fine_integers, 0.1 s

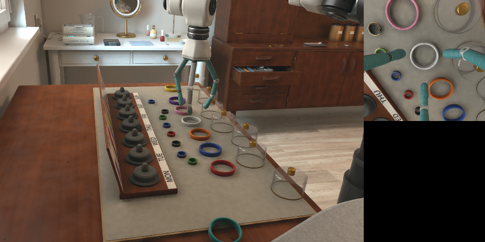R 451 -364 66, 0 0 -100, -28 96 0, 71, tips 0 -42 200, 36 21 199, -36 21 199. Base. Camera 1024 429 438, -52 -76 -40, -84 54 6
45076,-36432,6563,-4399,31078,-55,7067,0,-4196,19982,3611,2070,19942,-3610,2072,19942,0,0,0

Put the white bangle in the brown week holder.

45039,-36380,6596,-4532,31066,-37,7132,0,-4219,19985,3641,2091,19946,-3641,2093,19946,-3,-1,-1
